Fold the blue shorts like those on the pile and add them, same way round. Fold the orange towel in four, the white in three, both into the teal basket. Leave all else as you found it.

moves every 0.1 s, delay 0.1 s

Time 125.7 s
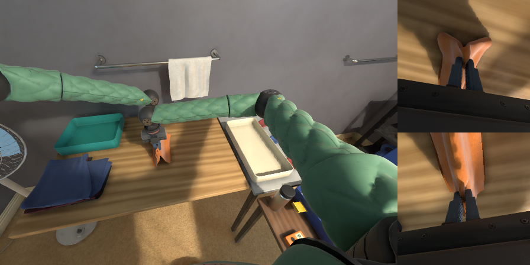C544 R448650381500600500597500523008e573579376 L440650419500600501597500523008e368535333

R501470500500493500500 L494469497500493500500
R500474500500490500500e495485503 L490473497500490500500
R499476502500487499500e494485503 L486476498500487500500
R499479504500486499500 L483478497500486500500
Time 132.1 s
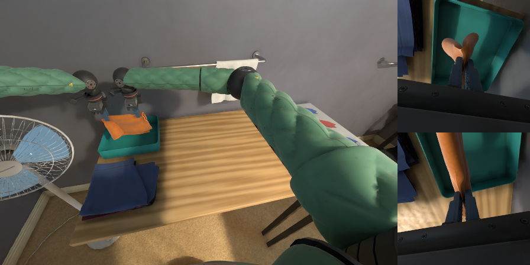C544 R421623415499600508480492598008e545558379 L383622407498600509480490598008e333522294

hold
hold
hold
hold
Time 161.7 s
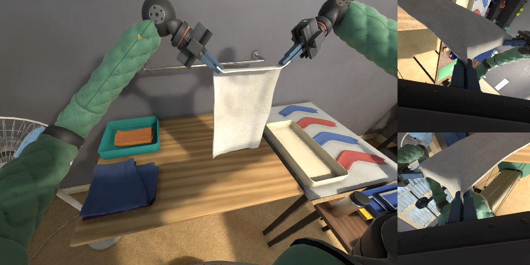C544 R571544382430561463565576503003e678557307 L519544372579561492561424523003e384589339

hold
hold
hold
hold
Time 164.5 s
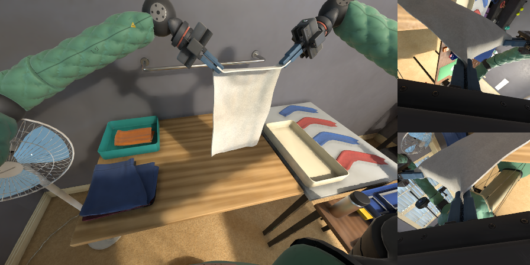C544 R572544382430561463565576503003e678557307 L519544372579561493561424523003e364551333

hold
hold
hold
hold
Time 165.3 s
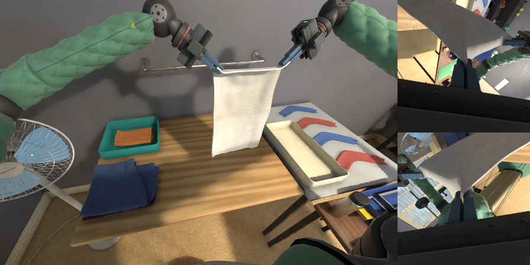C544 R571545382430561463565576503003e679557307 L519545372579561492561424523003e364552333

R498514499498500500500 L500514499499499500500
R498519498498501499500 L500519498498499500500
R498520499498501499500 L500521499498499500500
R498519502497500499500 L499519502497500499500
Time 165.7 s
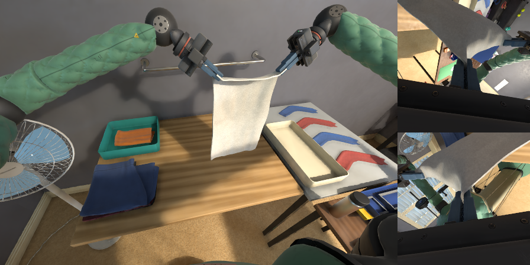C544 R571553382430561461566575500003e679558305 L519553372579561491561425525003e363556333

R497519506497500499500 L497518506496500499500
R496516512497500499500 L496516511496500499500
R495513516496500499500e488508521 L495513516497499499500
R495511517497501499500 L495511517497499500500
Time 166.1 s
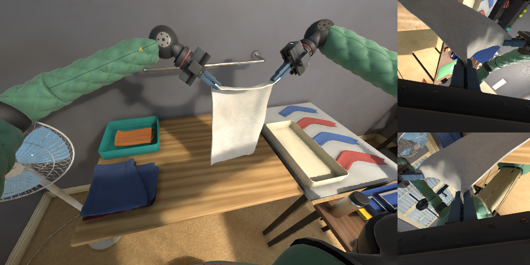C544 R570561387431559458566575497003e677561310 L519561376580559488560425529003e364563333

R495511516498501499500 L495512516497500500500
R496513515498500500500 L496513515
R496513515499500500500 L496514515
R495513514 L496514515499499500500
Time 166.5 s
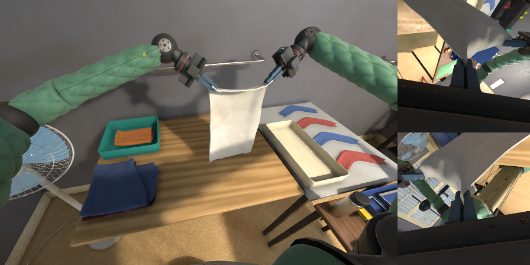C544 R568567394431558456566574494003e673564315 L517567384580558486560426531003e365567333

R496514514499501499500 L496514515
R495515515 L496514515
R496514516499500500500 L495514515499500499500
R496514515 L495515515
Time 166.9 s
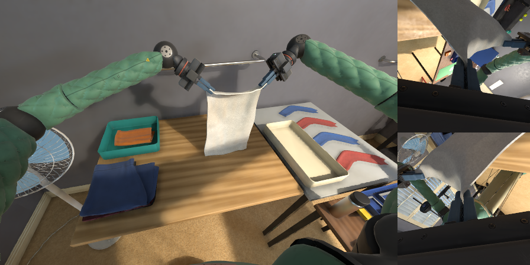C544 R567574402431558456567574493003e669567321 L516574391580558486559426533003e367572334

R495514515 L495515515
R496514515 L496514515
R496515515500500499500 L496514515
R496515515e485508517 L496515515
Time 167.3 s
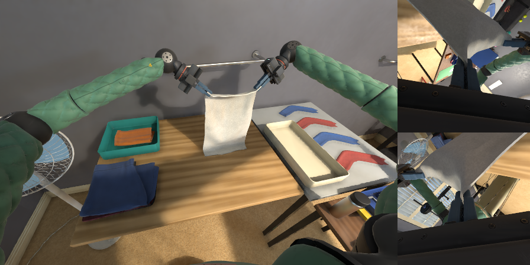C544 R566581409432557455567574493003e665571326 L514581398580557485559426533003e369576334

R495515514e485507517 L496515514
R496514514501501500500 L496515514501500500500
R496515514502501500500 L495515515
R495515514 L495514514501499501500
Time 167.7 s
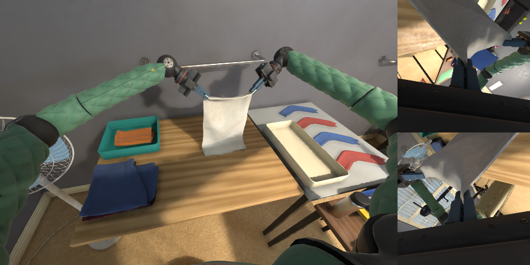C544 R564589416431558456567574492003e661573330 L513589405580558485559426532003e372579334

R496515514501500500500 L496515514501499501500
R496513513501500500500 L496514512
R497511511 L497512510501500500500
R497507507501500500500 L498507507
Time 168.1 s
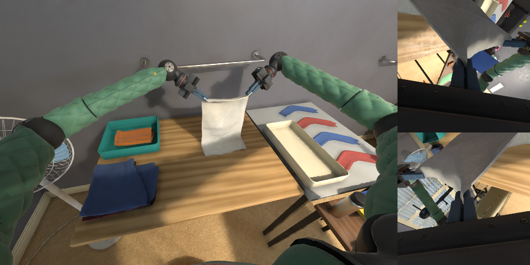C544 R563596423431558456567574494003e657576334 L511596412580558486559426532003e374582335

R498503503 L498503503
L498500501
hold
hold
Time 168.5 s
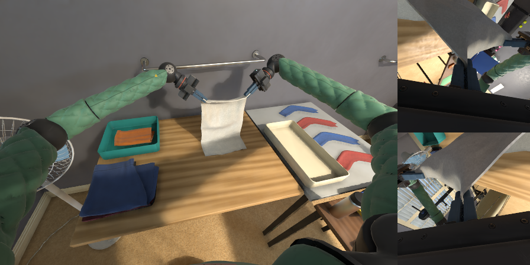C544 R562598424431558457567574495003e656577334 L511598414580558487559426531003e375583335

hold
hold
hold
hold
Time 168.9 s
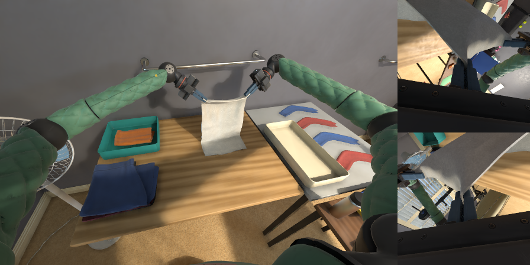C544 R562598425431558457567574495003e656577334 L511598414580558487559426531003e375583335

hold
hold
hold
hold
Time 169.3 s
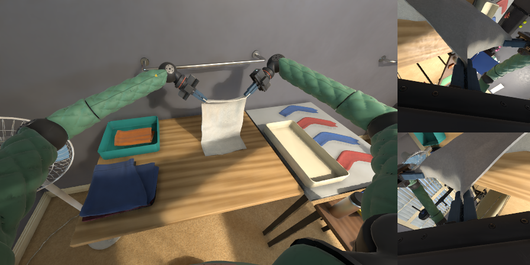C544 R562598424431558457567574495003e656577334 L511598414580558487559426531003e375583335

hold
L499498499
hold
hold
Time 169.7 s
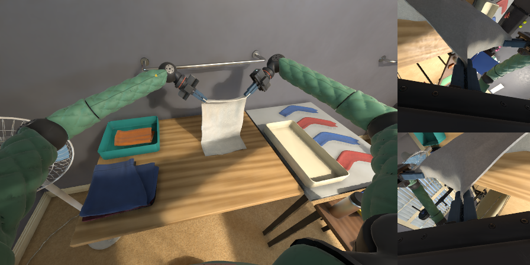C544 R562598424431558457567574495003e656577334 L511598414580558487559426531003e375583335

hold
R499501499 L499501498
R500504499 L499504498501500500500
R500509498501501500500 L500509499502500500500
R500514497502501500500 L501514498502500500500
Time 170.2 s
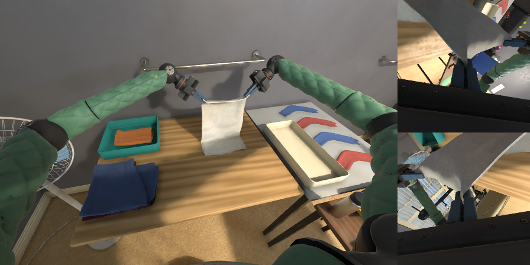C544 R563600425431559457567574495003e657578334 L511600414580559487559425530003e375584335

R501518495503500500500 L502519496502500500500
R501520493503500501500e498506501 L502520494502500501500
R502518490 L503518489502500501500
R504516486502500500500 L503516485502500500500
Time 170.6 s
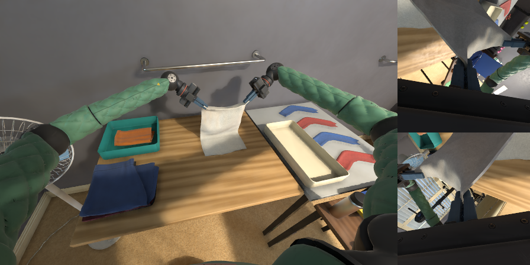C544 R563609422430559459566575497003e659579330 L512609412579560489560425528003e374588333

R504515482 L503515482
R503513481501500500500 L503514481501500500500
R504513480501500500500 L503513481
R504513481 L504513481501500500500
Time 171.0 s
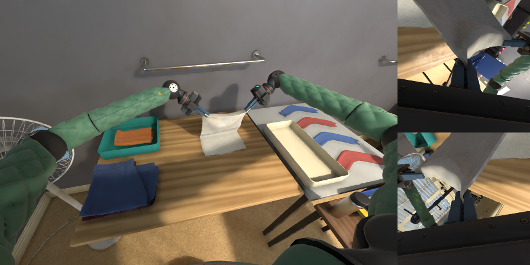C544 R565616415431560461566575499003e664580324 L514616404579560490560425526003e371592331

R503514481501500500500 L503514481502500500500
R503513482502500500500 L503514482502500500500
R503514481502500500500 L503514481502500501500
R504513482502500501500 L503513481
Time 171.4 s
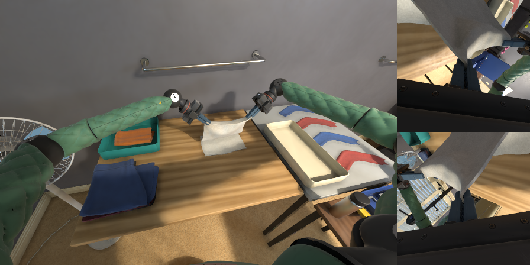C544 R567623407431561462566575501003e669580318 L516623397579561492561424524003e369595328

R504513481502500501500 L503514481502500500500
R503513481 L503514481502500500500
R503513482502500500500 L503513481502500500500
R503513481502500500500 L503513482502500500500
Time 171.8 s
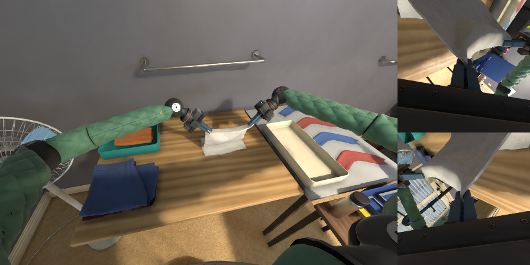C544 R568630399430561464565576503003e673579311 L517630389579561494561424522003e366598325

R504513481 L503514481502500501500
R503514481502500501500 L503514481
R503514482e504497494 L503514482502500500500
R503513482502500500500e504499493 L503514481502500500500
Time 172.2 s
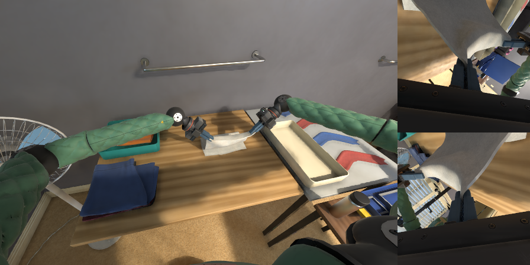C544 R570637392429562465564576504003e676577306 L519637382578562495561424520003e365601323

R503513482502500500500e504501492 L503514481502500500500
R503515481502500500500e503502493 L503514481502501500500
R503514482502500500500e503500494 L503514482502500501500
R503514481502499500500 L503514482502500501500e502505499
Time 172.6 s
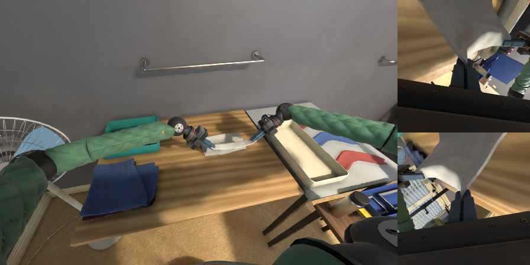C544 R572644384429563467564576507003e679575301 L520644374578563497562424518003e364604320

R503513482502500501500 L503514482502500500500e502506498
R503514483502500501500 L502515483502500500500
R503515483502500500500 L502515483502500500500
R503516483502500500500 L503516483502500501500
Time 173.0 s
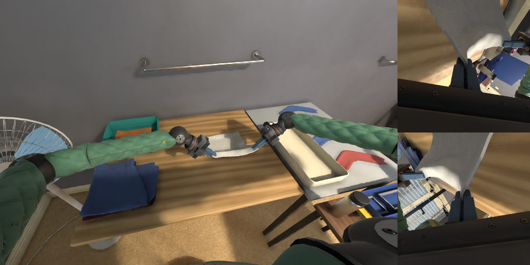C544 R573651377429563469564577509003e682573296 L522651367578563499562423516003e363607318

R502516484502499500500 L503517484502500501500
R502516484503500500500 L502517484503501500500
R503517485503500500500 L502517485503500500500
R503517486503500501500 L502518485502500501500
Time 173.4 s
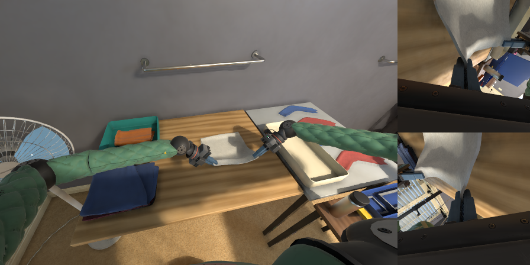C544 R574659370429564471564576512003e683572293 L523659360577563501563423513003e363612316

R502518486 L502517486502500501500
R502518487502500500500 L502517487503500500500
R501516488503500500500 L501517488e504509497
R501513490 L501514490502500500500
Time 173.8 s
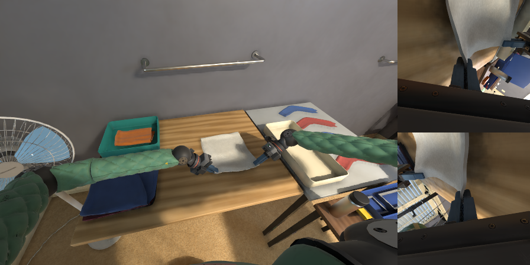C544 R575667365428564473563577514003e684573291 L524667355577564503563423511003e363617313

R501509493 L501510493
R500505496501499500500 L500505495
hold
hold
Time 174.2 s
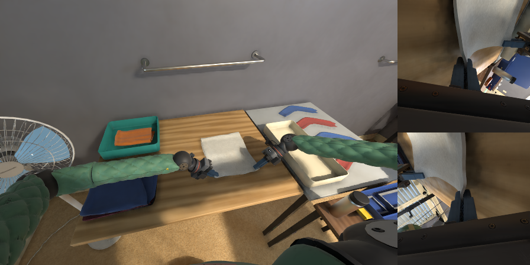C544 R576671363428564473563577515003e684573291 L524671353577564504563423510003e363619312

hold
R500498498500500500523 L500498499501500500523
R500497498
R500496499 L499497498
R500496500 L498496498
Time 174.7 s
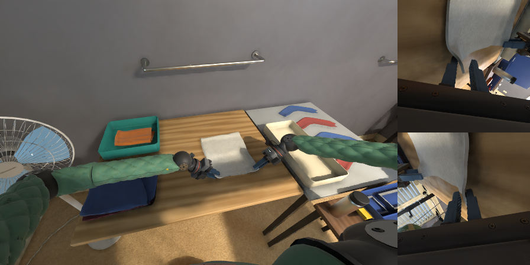C544 R576670363428564473563577515026e684573291 L525670353577564504563423510026e363619312

R502497500 L497496498
R504497500 L496497498
R506497500 L493498498
R509497501 L489498497
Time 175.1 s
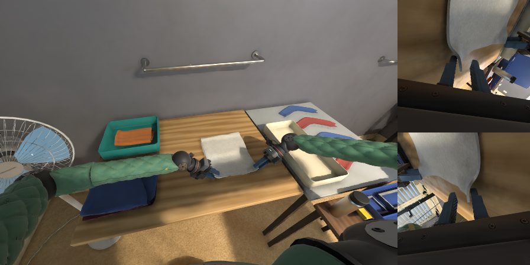C544 R577670364428564473562577515026e684572290 L523670353577564504563423510026e362618311

R514496502 L484496496
R517494503 L482494495
R515489503 L484489497e489487499
R511484504 L487484499e491485502
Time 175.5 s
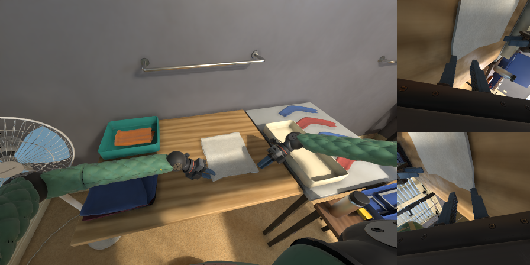C544 R584668365428564473563577515026e685569288 L517668352577564504563423510026e356615308

R507481506 L491481502e495488503
R503480506 L494480504
R500482505 L496482504
R499487502 L498488502
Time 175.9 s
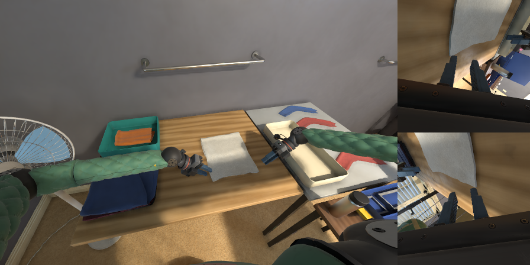C544 R587660368428564474563577515026e686566287 L513660353577564504563423510026e353610308

R499493500 L499493500
hold
R499498499
hold
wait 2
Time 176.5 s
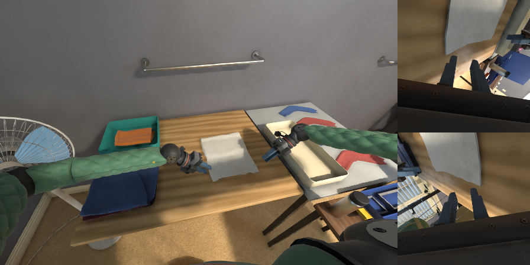C544 R586658368428564473562577515026e686566287 L513658354577564504563423510026e353609308

R499497500501499499540 L499497500500502501540
R499496501502497499540 L499496501501504502540
R498493503504494498540 L499493504503506503540
R496491505506492497540 L499492505504508505538
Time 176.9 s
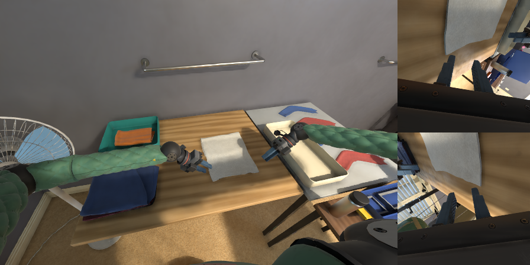C544 R586657369430566472563575520052e686566288 L513657355575566501566425505054e354607311

R495489507507489497500 L498490507505511506500
R496490508508487496500 L499490508505513506500
R496491509508487495500 L499491509506513507500
R495492509508487496500 L499492509506513507500
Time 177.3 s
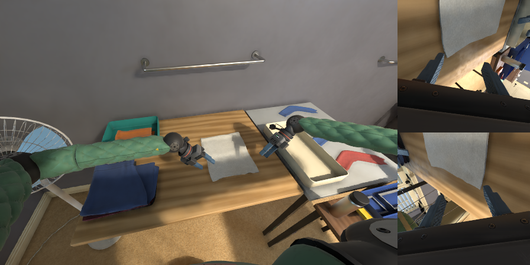C544 R585653373440573468562568540070e684569292 L512654359568573494572432486070e357599318

R494493508508487496500 L500493509506513507500
R494493508508487496500 L500493509506513507500
R494495507508487496500 L500495509506513507500
R494495508509487495500e491510518 L500495510506513507500e519483520
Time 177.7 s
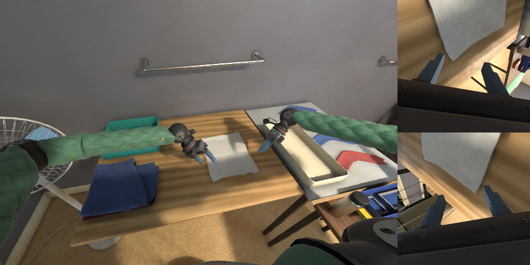C544 R582651377451581466555558560070e681573297 L513651363558581488574442466070e363592326

R494496509508487495500e490509519 L500496509505513507500
R494496508508487496500 L500497509505513507500
R494497508508487496500 L500498509506513507500
R493498508508488496500 L501498509506512507500
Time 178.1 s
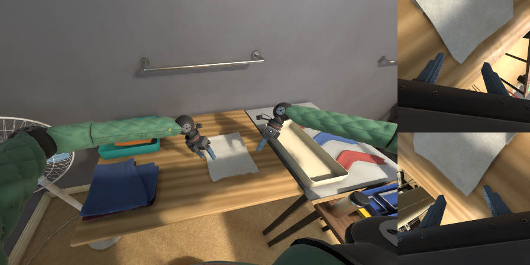C544 R580651381463587468545547576070e678575302 L513651368546587484570453447070e370585332

R493498508508488496500 L501498510506513507500
R493498508509487495500 L500499510506513508500
R494500508509487495500 L501500509506512508500
R493502508509487496500 L501501510507513507500
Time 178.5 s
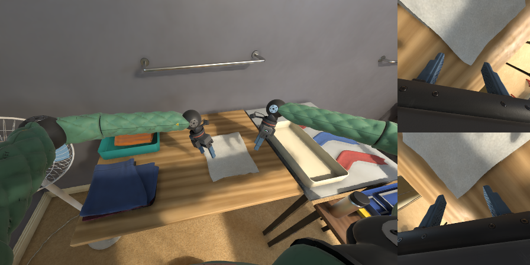C544 R578651385475593474531533589070e675578307 L514651373533593485563466430070e378579338

R493504508509487496500 L502504510507513507500
R493505509509488495500 L502505511507512507500
R493506509509488495500 L503507511507512507500
R492508508509487496500 L503509510506513508500
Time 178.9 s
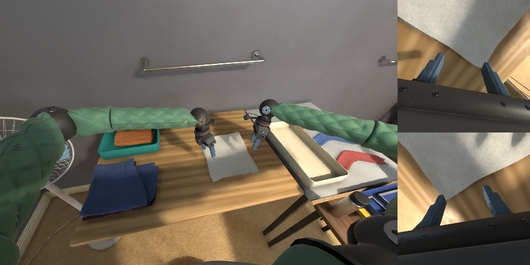C544 R575654390485597483515519597070e672581311 L515654378521597489551480416070e386575343

R492510508509487496500 L504510510506513508500
R492511509509488496500 L504511510507512507500
R491512509509488496500 L503513511507512507500
R492513508509488496500 L504512511506512507500
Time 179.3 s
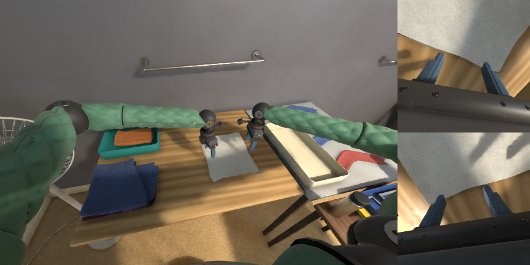C544 R571659394494600494497506600070e669585315 L517660383508600496535493407070e395572347

R492513507508489496500 L504512510506511506500
R493511506507491496500 L504511508506510505500
R495507504505493498500 L502508505504507504500
R497503502503496499500 L501503503502504503500
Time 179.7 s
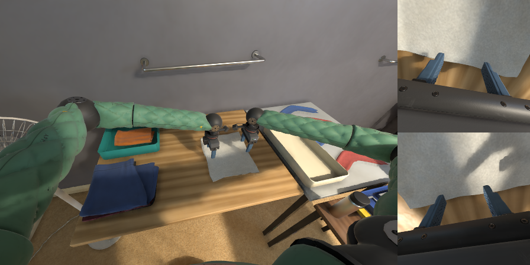C544 R569665397499600503482497598070e666588317 L519665387500600503521503402070e403571350

L500500501501502501500
R499499499 L500499499
hold
hold
R499503499500499500500 L499503499
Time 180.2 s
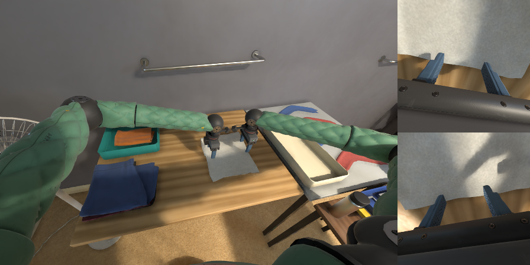C544 R569665397499600504481496598070e666588317 L519665387499600503519504402070e404571350

R498508499 L499508499
R497513500 L499513500501499500500
R497516501 L499515500
R497514500 L499514499
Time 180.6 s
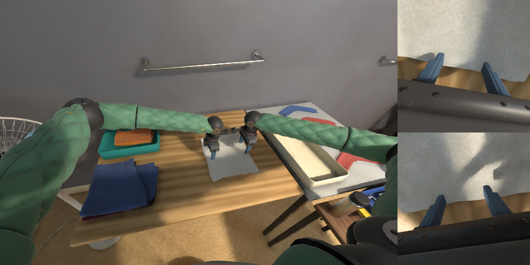C544 R568670398499600504480496598070e665591318 L518670388499600504520504402070e405574350

R498509499 L499510499
R499504498 L499504499
hold
R499498499
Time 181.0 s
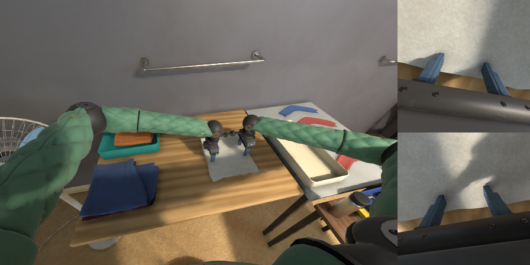C544 R567675398499600504480496598070e664592318 L518674387499600504520504402070e405576349

hold
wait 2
L499499499
R500500499 L499501499
R500501499 L499502499
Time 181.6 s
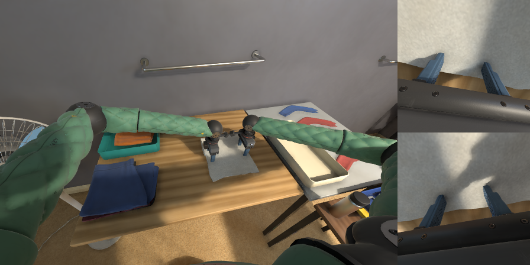C544 R567675398499600504480496598070e664592318 L518675388499600504520504402070e405576349

R499502499 L500502499
R499502499
L499501499
hold
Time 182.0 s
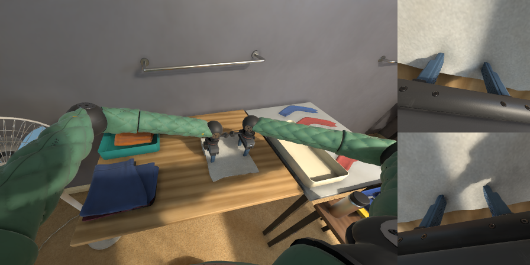C544 R567675398499600504480496598070e664593319 L518675388499600504520504402070e406577350

L499502499
R499502499
hold
R499501499
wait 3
R499501499501499500493 L499501499501500500493
hold
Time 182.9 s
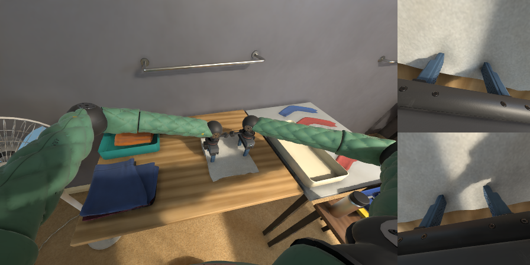C544 R567675399499600504480496598064e664593319 L518675388499600504520505402070e406577350

R499501499501500500493 L499502499501500500493
L499502499501500500493
R500501499501500500493 L499501499501500500500
R500501499502500500500 L499501499502500500493
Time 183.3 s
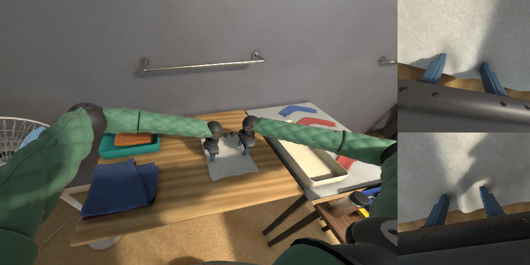C544 R567675399499600506480494598050e664593319 L518675388499600505520505402057e405577350

R500501499502500501493 L499502499503500500493
R500502499502500501500
R499501499502500500493 L499501499502500501500
L499501499502500501493
